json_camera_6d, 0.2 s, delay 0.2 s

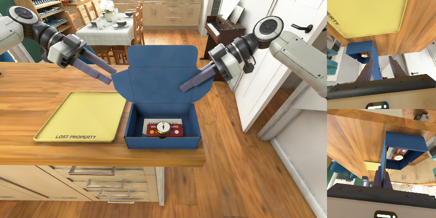R 72 -78 471, -77 47 44, 0 69 -72, 2. L -195 -122 497, 76 47 44, 0 -68 73, 56. Base. Head 0 45. Camera 428, 0 -71 -71
{"right": {"position": [0.072, -0.078, 0.471], "rotation": [0.643, 0.555, 0.527, -0.001, 0.689, -0.724], "gripper": 0.002}, "left": {"position": [-0.195, -0.122, 0.497], "rotation": [-0.644, 0.556, 0.525, 0.004, -0.684, 0.729], "gripper": 0.056}, "base": [0.000, 0.000, 0.000], "head": [-0.001, 0.786]}

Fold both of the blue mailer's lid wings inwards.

{"right": {"position": [0.072, -0.077, 0.469], "rotation": [0.643, 0.545, 0.538, -0.002, 0.704, -0.710], "gripper": 0.000}, "left": {"position": [-0.179, -0.122, 0.496], "rotation": [-0.645, 0.554, 0.527, 0.005, -0.686, 0.728], "gripper": 0.056}, "base": [0.000, 0.000, 0.000], "head": [-0.001, 0.785]}
